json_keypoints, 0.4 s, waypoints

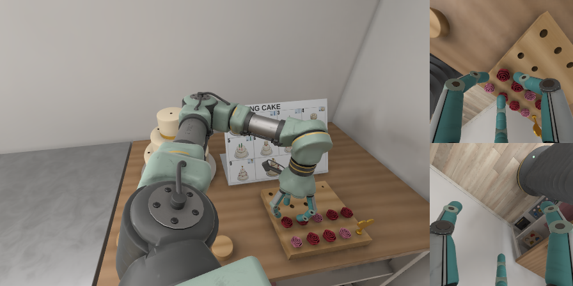R 386 -352 358, 0 0 -100, 0 100 0, 142, tips 0 -82 147, 71 41 147, -71 41 147. L 372 341 103, -5 -9 -99, 49 86 -10, 50, tips 0 33 147, 29 -16 147, -28 -17 147. Base. Head 70 37. Camera 55 82 611, 27 75 -60, 94 -34 0
{"right": {"points": [385.8, -351.7, 477.8, 385.6, -432.6, 357.7, 385.8, -270.5, 357.8], "thumb": [0.0, -81.8, 146.7], "index": [70.7, 40.8, 146.7], "middle": [-70.7, 40.8, 146.7]}, "left": {"points": [378.2, 351.6, 222.0, 389.0, 371.2, 99.1, 354.5, 310.9, 106.2], "thumb": [0.0, 32.9, 146.9], "index": [28.5, -16.4, 146.6], "middle": [-28.4, -16.8, 146.6]}, "base": [0.0, 0.0, 0.000], "head": [1.223, 0.645]}

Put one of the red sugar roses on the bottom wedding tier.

{"right": {"points": [385.3, -351.6, 478.0, 385.1, -432.6, 357.9, 385.3, -270.5, 358.0]}, "left": {"points": [383.0, 345.5, 204.3, 394.0, 364.7, 81.3, 358.8, 305.1, 88.6], "index": [28.5, -17.0, 146.8], "middle": [-28.1, -16.7, 147.0]}, "base": [0.2, 0.1, 0.000], "head": [1.221, 0.646]}
